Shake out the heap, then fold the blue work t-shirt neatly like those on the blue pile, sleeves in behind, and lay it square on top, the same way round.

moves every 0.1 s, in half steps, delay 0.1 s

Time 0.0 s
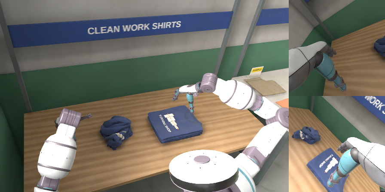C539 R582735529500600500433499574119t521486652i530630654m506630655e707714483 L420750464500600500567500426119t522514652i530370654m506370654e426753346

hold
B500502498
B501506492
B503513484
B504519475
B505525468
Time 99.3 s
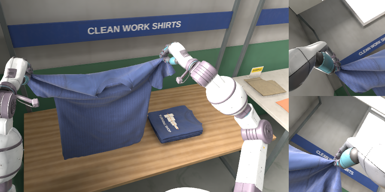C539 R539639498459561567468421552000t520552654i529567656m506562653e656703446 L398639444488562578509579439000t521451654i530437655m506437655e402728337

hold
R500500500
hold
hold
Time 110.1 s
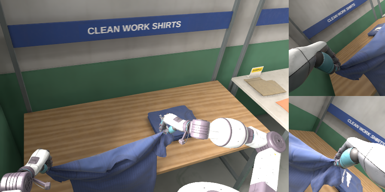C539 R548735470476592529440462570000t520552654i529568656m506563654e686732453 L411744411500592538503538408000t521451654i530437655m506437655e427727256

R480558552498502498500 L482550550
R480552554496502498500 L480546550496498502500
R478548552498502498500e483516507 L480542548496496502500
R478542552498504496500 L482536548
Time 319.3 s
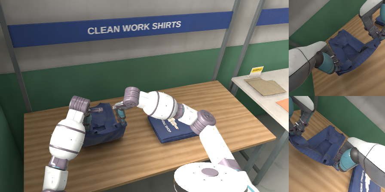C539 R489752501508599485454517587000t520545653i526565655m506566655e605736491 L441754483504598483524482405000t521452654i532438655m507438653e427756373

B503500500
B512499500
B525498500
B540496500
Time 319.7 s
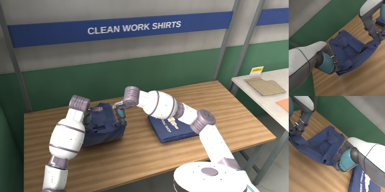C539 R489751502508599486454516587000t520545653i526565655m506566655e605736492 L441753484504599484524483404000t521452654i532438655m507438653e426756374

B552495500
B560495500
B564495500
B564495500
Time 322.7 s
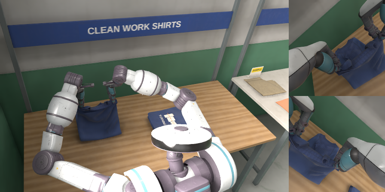C539 R470752551508599485454517587000t520545653i526565655m506566655e585736541 L422754533504598483524482404000t521452654i532438655m507438653e407756423

R487516535494500496500 L485516535494500498500
R481532558490500495500i502478491 L476530556490500497500
R475542570490500495500 L471542570488500497500
R474548574490500495500 L472548574488500497500
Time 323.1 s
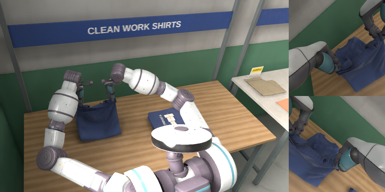C539 R467756559511597480454523586000t521545654i529565655m506566655e582737540 L418758540506597478524477406000t521451654i532439655m507438653e409755429

R473552570490500495500e457510487 L471550568488500497500
R477558564490500495500t504533486e457508487 L473554562488500499500
R477562560490500495500 L475560560490500499500
R478570556492500495500 L477568558490500499500
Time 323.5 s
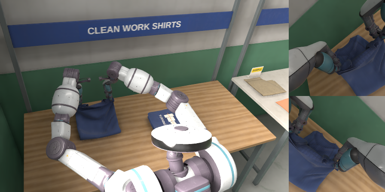C539 R462767573515595471455532583000t522544654i531564655m506566655e573739538 L413768554509595469523467408000t521451654i532439655m507437653e417753442

R478574554492500495500 L476572556490500499500
R482576548494500496500 L480576548490500501500
R485576541494500496500 L483576541492500501500
R489572533496500496500 L487570533494500500500
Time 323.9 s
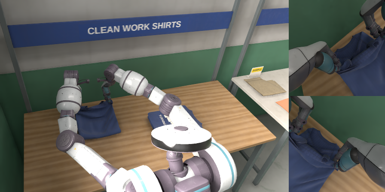C539 R458782583519592465457540581000t522544654i531564655m506565655e563743533 L408783564510592461522460411000t521451654i532439655m507437653e426753454

R490562525496500498500 L488562527496500500500
R493548517498500498500 L491550517496500500500
R497534510 L495534510
R496518504500500500500 L498518506
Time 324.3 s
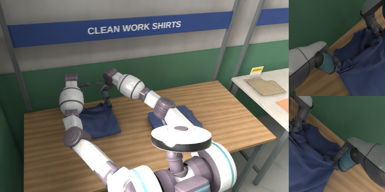C539 R457794588521590461458544579000t521544654i531564655m506565655e554747529 L406795569511590457522456413000t521451654i532439655m507437653e433754462

R500506502 Le498496500
hold
hold
hold
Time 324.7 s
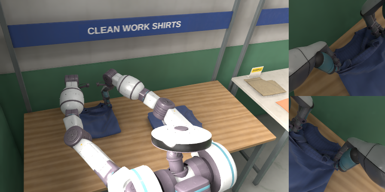C539 R456795589520590461458544579000t522544654i531564655m506565655e553747528 L406796569511590458522456413000t521451654i532439655m507437653e434754463

hold
hold
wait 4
R498506504502500500500 L498504504
R495510508 L497510508
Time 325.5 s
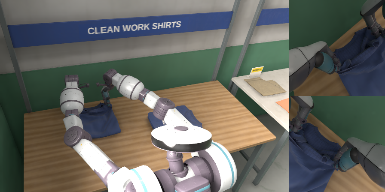C539 R456795589520590461458544579000t521544654i531564655m506565655e553747528 L406797570511590458522456413000t521451654i532439655m507437653e434754462

R493514511502500500500 L495514512502502502500
R493512511 L495512510
R496508506502500502500 L496508504502500500500
hold
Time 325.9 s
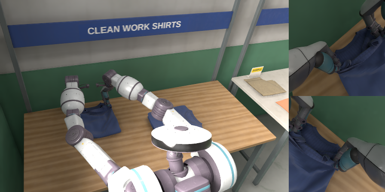C539 R455798591520590462458543580000t521544654i531564655m506565655e550748527 L405799572510590458522457412000t521451654i532439655m507437653e435754464

R502500502502500500500 L500500500
hold
hold
hold
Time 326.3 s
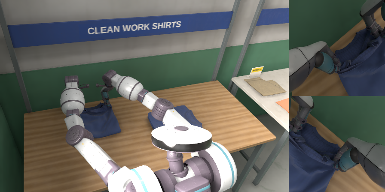C539 R455798591520591463458542580000t521544654i531564655m506565655e551748527 L405799572510591459522458412000t521451654i532439655m507437653e435754464

hold
Rt503527490i498484493m501492496 Lt503474489i497514493m500505497
Rt501510496i499500498m500503499 Lt502492495i498499498m499494499
Rt500494499i499514500m500513500 Lt500510499i499484500m499484501
Rt500489500i499517500m500513500 Lt501516500i499481500m499482501
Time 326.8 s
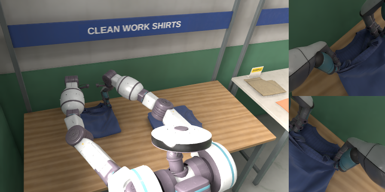C539 R455798591520591463458542580001t521546653i531566655m506568655e551748527 L405799572510591459522458412000t521450652i531435655m506434653e435754464

Rt500486501i499517500m500514500 Lt501519502i498482500m500485502
Rt500492501i499509500m500507500 Lt500509501i499491500m500494501
Rt500498500i500502500m500502500 Lt500502500i499498500
Li500501500m500501500
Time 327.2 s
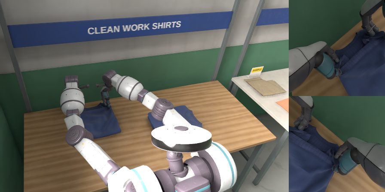C539 R455798591520591463458542580029t521533653i529583655m506583655e551748527 L405799572510591459522458412029t521467653i530417654m506417655e435754464

hold
Li500501500
R500500500502500502500 L500500500504500502500
R500502500506500504500 L500502500508500501500
R500502500510502505500e540508521 L498504500512502503500
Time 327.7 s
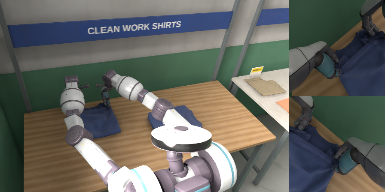C539 R455798591520591464457541580028t522534653i530582655m506582655e551748527 L405799572510591460522459412027t522466653i530418654m506418655e435755464

R498502500515502509500 L500502502516502505500
R498502502517502511500 L500502502518502505500
R498504504517502511500 L500502504520502504500
R498504506517502509500 L498502506520504504500
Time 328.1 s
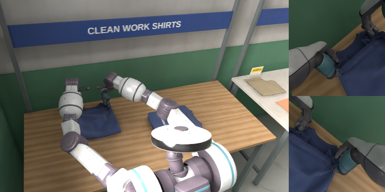C539 R455798592515595473456531585028t522534653i530582655m506582655e560751532 L405800573506595469522469408027t522466653i530418654m506418655e429760456

R496504506517502509500 L499504508520504504500
R495502510519502511500 L497504510520504502500
R495502512519502511500 L497502512520504502500
R495502516517502509500 L495502514520504502500
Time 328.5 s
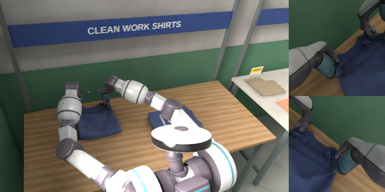C539 R453799594508599485456517588028t522534653i530582655m506582655e567754535 L405801575503599483520483404027t522466653i530418654m506418655e425766450

R491502517517502509500 L495504518520504504500
R490504521519502509500 L490502523520504504500
R490504525519502509500 L490502525520504502500
R488496531515504507500 L488496531516508503500
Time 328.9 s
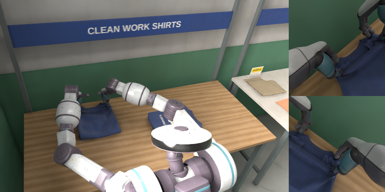C539 R452800598502600498457503590028t522534653i530582655m506582655e571756536 L403801579500600497518498402027t522466653i530418654m506418655e423771446

R487486535510504505500e486486495 L487488535512510501500e509488517
R488474527504504504500 L490474529506510502500
R497466514500504500500 L493466511500506500500
R502464500498504498500 L500464498496506500500
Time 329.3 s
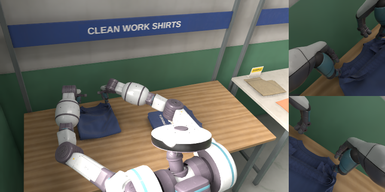C539 R449797605498600505459494591028t522534653i530582655m506582655e569754535 L401798586499600506512506401027t522466653i530418654m506418655e424769448

R502466496498502498500 L500468494
R502480498 L500478496498502500500
R502492500498500500500
hold
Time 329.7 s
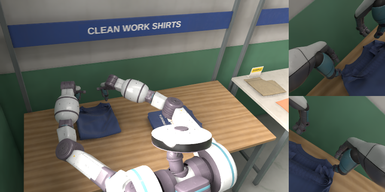C539 R450791604499600504461496592028t522534653i530582655m506582655e568751535 L401792585499600504509504400027t522466653i530418654m506418655e425765450

R500502500
L500498500
hold
hold
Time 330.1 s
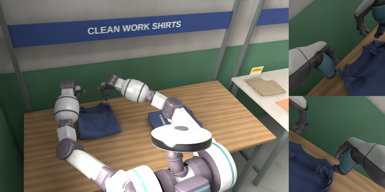C539 R450791604499600503461497592028t522534653i530582655m506582655e568751535 L401792585499600504509504400027t522466653i530418654m506418655e425765450

L498498500
hold
hold
R500500498
hold
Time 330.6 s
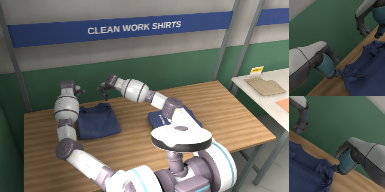C539 R450791604499600503461497592028t522534653i530582655m506582655e568751535 L400792585499600504509504400027t522466653i530418654m506418655e425765450

R500500498t500498500i500502500m500502500 L502500496t500503500i500497500m500497500
R505500492502500500500t500495500i500505500m500506500 L505500488502500500500t500506500i500494500m500494500
R510500479504502502500t500491500i500508500m500509500 L506500479504502500500t500508500i500492500m500491500
R516500469506502504500t500493500 L510498469508502499500i500494500
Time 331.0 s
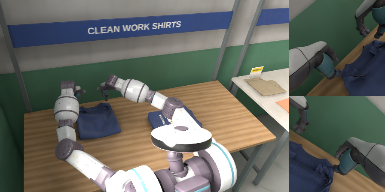C539 R450791603499600504461496592031t521532653i530584655m506584655e569751535 L401792585499600504509504400032t521468653i530416654m506416655e424766449

R519500464508502503500e545504516 L513498463510502499500
R519500464508502503500 L513500461510502501500m500499500
R515502467508502503500 L513506465508502499500
R514514469506502504500 L512514471506500500500e480520453
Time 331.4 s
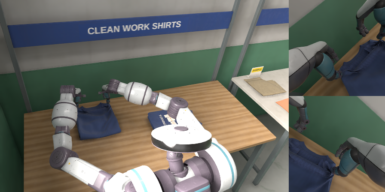C539 R453791597496599510462490592044t521526653i530590655m506591655e577752539 L403791578499599511507511401044t521474653i530410654m506409655e418772439

R514524473504500502500 L510528475506500500500
R511534481504500500500 L507538481
R505540490502500500500 L503540490
R500542496 L502538498
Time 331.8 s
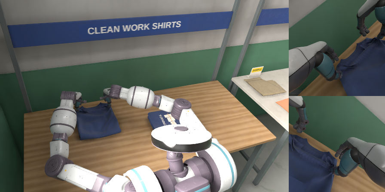C539 R456795591495599514463485592044t521526653i530590655m506591655e583756540 L405796573498599515507515401044t521474653i530410654m506409655e415777430

R500534502498500500500 L500534500498500498500
R498522506494500496500 L498524504494500498500
R497512510490500495500 L497512508488500499500
R493504517488500495500 L497504514486500499500
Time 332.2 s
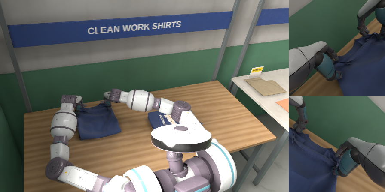C539 R456802591495599513463486592044t521526653i530590655m506591655e583760539 L405803572499599513507513401044t521474653i530410654m506409655e416779430

R494506521488500495500e473488494 L495504516486500499500
R492504521488500497500e473486494 L495504516488500499500
R491502519490500497500 L493504515490500501500
R493500517494500498500 L495500512494500500500
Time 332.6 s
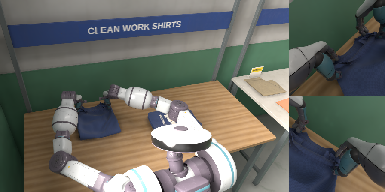C539 R455803595499600504463496593045t521525653i530590655m506591655e577758538 L404804575500600503507503400044t521474653i530410654m506409655e419775438

R495498512496500498500 L497500508496500500500
L498500504
hold
hold
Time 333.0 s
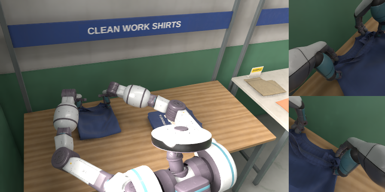C539 R454803597500600500463500593045t521525653i530590655m506591655e574757537 L404804577500600500507500400044t522474653i530410654m506409655e421773442

hold
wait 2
R500500502 L500502500
hold
L500502502
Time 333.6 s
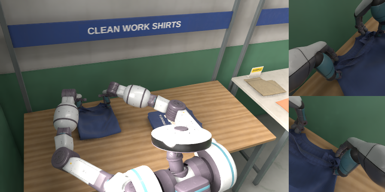C539 R454803597500600500463500593045t521525653i530590655m506591655e574757537 L404804577500600500507500400044t522474653i530410654m506409655e421773442

hold
hold
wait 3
R498506500 L500506500
R498512500 L500512500
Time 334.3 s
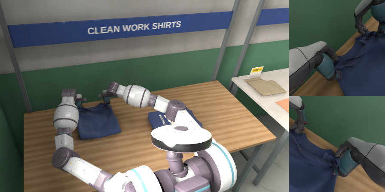C539 R454803597500600500463500593045t521525653i530590655m506591655e574757537 L404804577500600500507500400044t522474653i530410654m506409655e421773442

R498516500 L500518500
R500516500 L500516500
R500510500 L500512500
hold
